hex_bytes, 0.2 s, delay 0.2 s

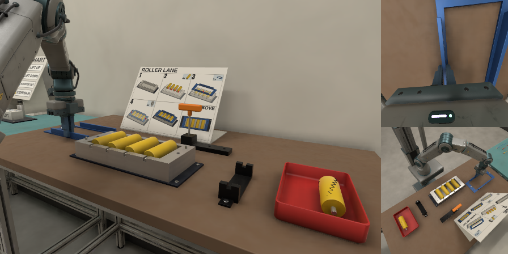R -439 221 777, 0 100 0, 47 0 88, 7. Base. Camera 239, 1 24 97, 100 -2 0

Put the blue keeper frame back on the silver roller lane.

8017FC6EE800800800FFF800800800
